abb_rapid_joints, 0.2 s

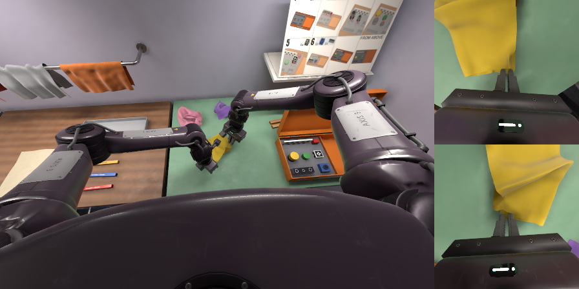R joints 80 22 -120 73 -53 7 13, 495 -122 14, -7 9 -99, 75 66 1, 7. L joints 62 21 -101 95 -65 -30 109, 366 12 13, 6 -8 -99, -77 -64 0, 5. Torso joints 797. Base. Head -6 62. Camera 119 -7 709, 47 -5 -88, -10 -99 0
T_ROB_R: MoveAbsJ [80.3,21.7,-120.0,73.1,-53.4,7.1,12.8], vmax, fine, tool0;
T_ROB_R: g_MoveTo 6.7;
T_ROB_L: MoveAbsJ [62.1,20.6,-100.8,95.0,-64.6,-29.8,108.7], vmax, fine, tool0;
T_ROB_L: g_MoveTo 5.0;
Set_torso [797.0];
Set_base [0.0,0.0,0.0];
Set_head [-5.8,61.8];

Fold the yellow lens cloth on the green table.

T_ROB_R: MoveAbsJ [80.0,21.5,-120.1,72.6,-53.1,7.2,12.6], vmax, fine, tool0;
T_ROB_R: g_MoveTo 6.2;
T_ROB_L: MoveAbsJ [61.9,20.5,-101.0,94.7,-64.3,-29.9,108.4], vmax, fine, tool0;
T_ROB_L: g_MoveTo 9.1;
Set_base [0.2,-0.1,0.0];
